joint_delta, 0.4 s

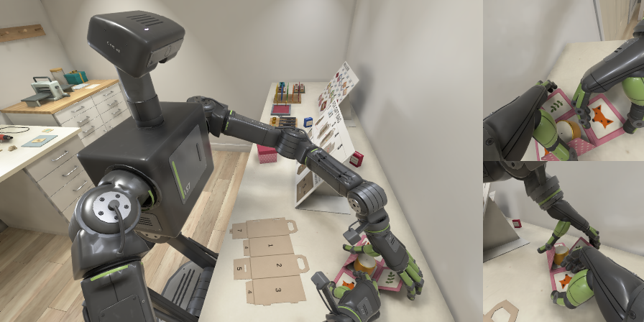R joints 48 44 -67 88 106 -28 -5, 515 -75 23, -15 67 -73, 89 41 20, 52, tips 15 13 124, 21 80 125, 4 80 125, -12 81 121, -27 83 109. L joints 70 8 -75 64 56 -64 26, 586 -41 36, -12 5 -99, -85 51 13, 96, tips 15 36 106, 21 -130 107, 4 -131 108, -13 -131 104, -31 -125 83. Torso joints 387. Base. Camera 359 -408 641, -24 77 -59, 97 24 -7

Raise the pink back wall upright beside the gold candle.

R500497498492502494500501t500500500i500501500m500500500r497502501l500500500 L486542499580473501538500t500500501i500500500m500500500r500500500l500500500 B500500500
